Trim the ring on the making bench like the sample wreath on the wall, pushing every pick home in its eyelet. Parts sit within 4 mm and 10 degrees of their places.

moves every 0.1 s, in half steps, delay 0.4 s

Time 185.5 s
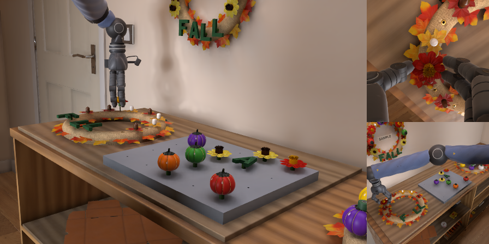C514 R440572615503600493505493400051t500463676i515536678m485536678e424461509

hold
hold
hold
R500496490
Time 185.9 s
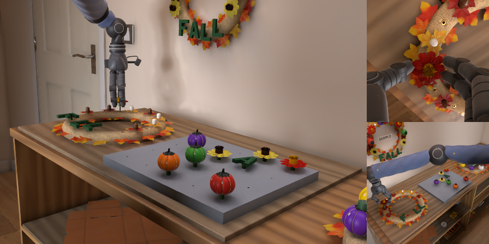C514 R440573615503600493505493400050t500463676i515536678m485536678e424461509

R499496488
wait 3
R498504494
R500512492
hold
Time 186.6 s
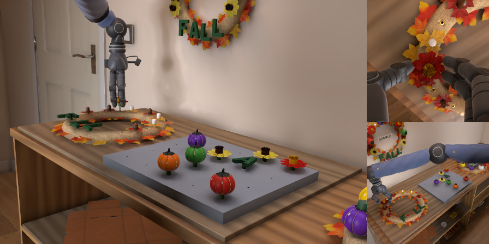C514 R441572614503600493505493400050t500463676i515536678m485536678e426460509

R500502494t500499500i500501500m500500501
hold
hold
hold
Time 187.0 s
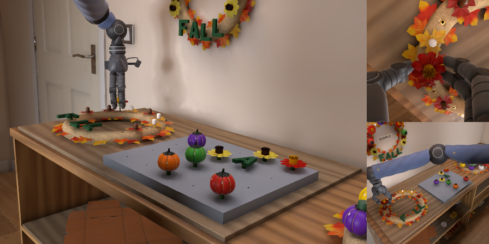C514 R441574614503600493505493400049t500464676i515535678m485535678e426461509

Rt500494500i500506500m500506499
Rt500492500i500508500m500508499
hold
Rm500504500
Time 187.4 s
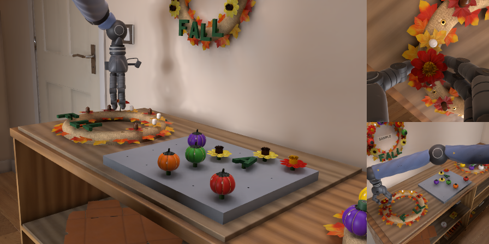C514 R441574614503600493505493400050t500463676i515536678m485536679e426461509

hold
hold
R498490492
R498472492
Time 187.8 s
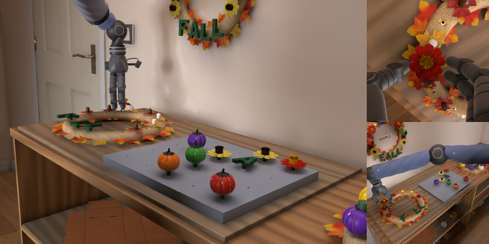C514 R441574614503600493505493400065t500456676i515543678m485543678e426461509

R500458492
R498454492
R499464484
R502482464
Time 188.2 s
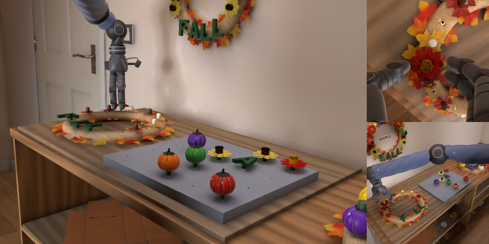C514 R441573614503600493505493400066t500455676i515544678m485543678e426461509

R505496446
R505500442
R502504452
R497512474
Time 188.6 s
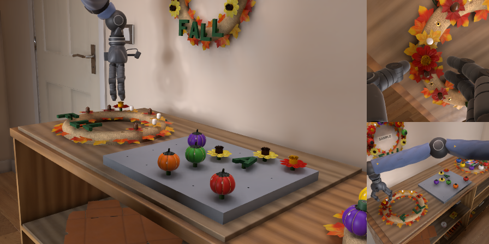C514 R441565613503600493505493400066t500455676i515544678m485543678e430453508

R496518490
R496520498
R498516498
R500512496
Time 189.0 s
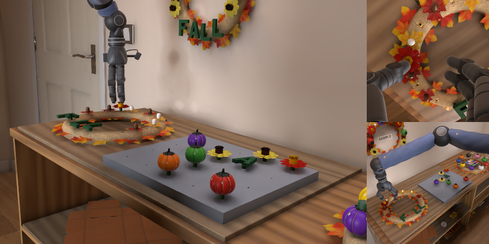C514 R442566602503600494505494400066t500455676i515544678m485543678e448442502

R500514496t500498501
hold
hold
R500502496t500496501i500501500m500501500
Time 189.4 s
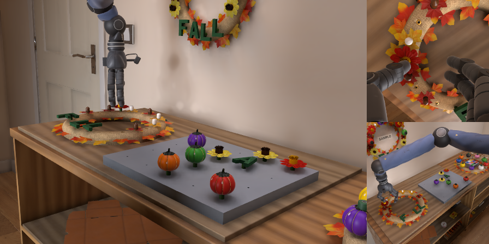C514 R441569602503600494505494400065t500456676i515544678m485543678e449444502

R500492496t500495502
R498480496
R498466494m500501500
R503454484498496500500t500501499
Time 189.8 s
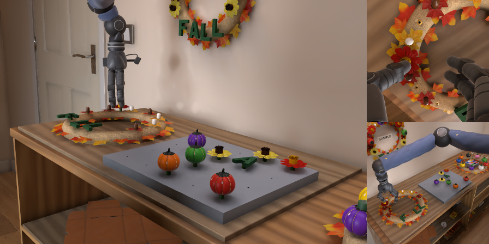C514 R441569602502600496505495400064t500457676i515544678m485543678e451445502

R515452469498490500500t500502499
R537452446500484500500
R556456421500478502500
R569462402498472504500
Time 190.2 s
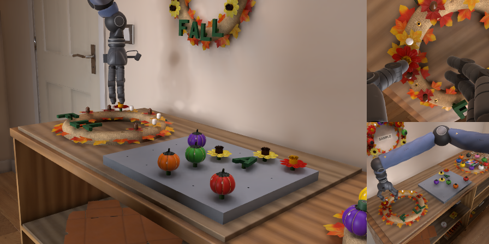C514 R442565602503600494505494400070t500452677i515544678m485544678e450442502

R575472392498468504500
R579480388498464502500
R577484388498462502500
R575488390498460504500
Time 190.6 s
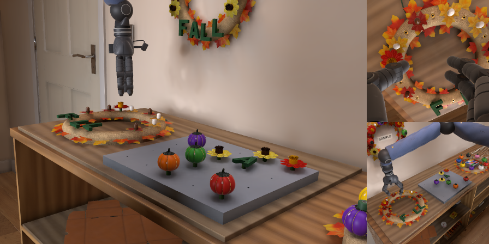C514 R451555589503600495519494402068t500454677i515544678m485544678e465430493

R577490388498458504500
R579494386498458502500
R579496390500458502500
R579502390500458502500
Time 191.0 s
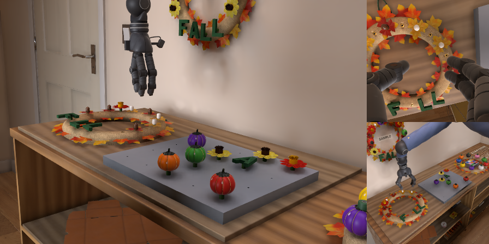C514 R467551566503600496544495411068t500454676i515544678m485544678e488417475

R577504390500456502500e560482407
R575506390498458502500e554484407
R575510390498460502500e552490407
R575516390500462502500e551498405
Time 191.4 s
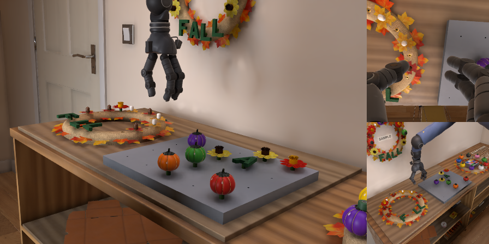C514 R485551542502600498570497429068t500454676i515544678m485544678e507410454

R575520392500462500500
R573528394500464500500
R569534400500468500500
R556540417500476500500e548554418
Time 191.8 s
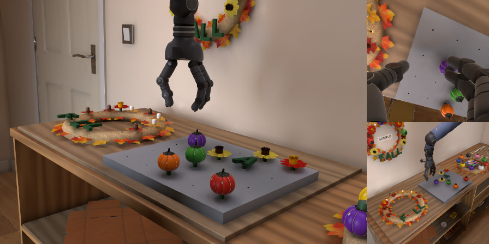C514 R502553519500600499589499454068t500454676i515544678m485544678e519406432

R541544438500482500500e552584423
R526544459498486500500e542588450
R513536479498492498500e527568475
R502520494500496498500e513540489
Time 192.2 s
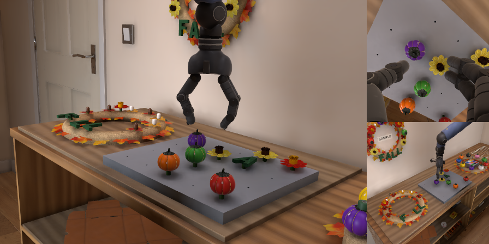C514 R518560497500600500598500478068t500454676i515544678m485544678e529407411

hold
hold
hold
R498498498
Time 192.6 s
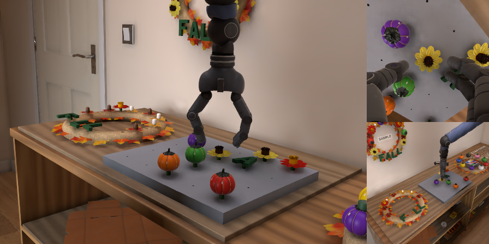C514 R523569490500600500599500486068t500454676i515544678m485544678e538423399

hold
R498498502
R496496504
R496496504
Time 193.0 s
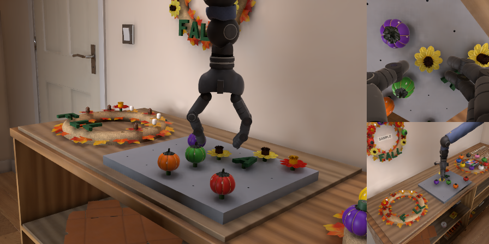C514 R523569490500600501599500487068t500454676i515544678m485544678e538424398

hold
hold
R496510500e508530498
R496524500500498502500e514552493
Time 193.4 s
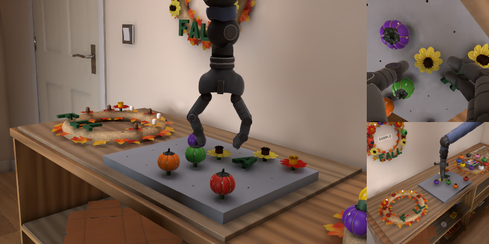C514 R523569490500600500599500487068t500454676i515544678m485544678e538424398

R498532498e514558493
R500530498e512558495
R498522498e510546494
R496512498e506532496
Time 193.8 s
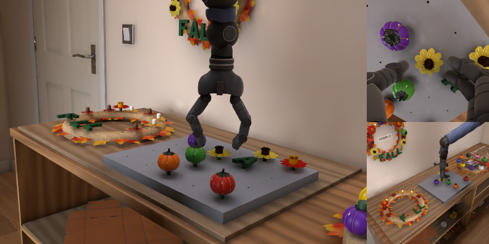C514 R523571491500600500599500487068t500454676i515544678m485544678e538426398

Re504520496
hold
hold
R498498500
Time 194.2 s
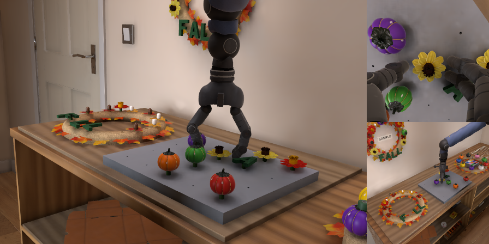C514 R523577491499600500599501488068t500454676i515544678m485544678e541436397

Rt500504500i500496500m500496500
Rt500505500i500495500m500495500
Rt500505500
Rt500505500i500496500m500495500
Rt500505500i500496500m500495500
Rt500502500i500499500m500499500
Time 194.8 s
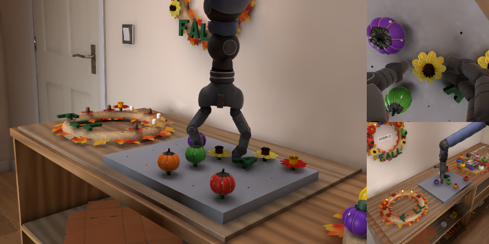C514 R523578491499600501599501488067t500454677i515544678m485544678e541438396

Rt500502500i500498500m500499500
Rt500502500m500499500
Ri500498500m500498500
hold
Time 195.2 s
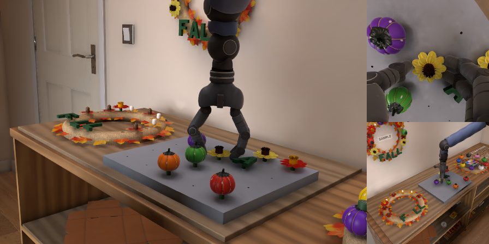C514 R523578491499600501599501488055t500460677i515539678m485538678e541438396

R496494500i500498500
R496486500
R498476498t500502500
R498464498
R494456500m500498500
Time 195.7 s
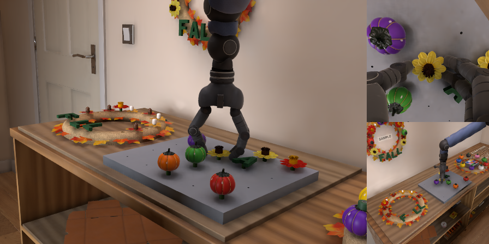C514 R523578491499600501599501488053t500462677i515537678m485537678e541438396

R484450501t500502499i500498500
R470450503
R447446521
R424442540e484468547
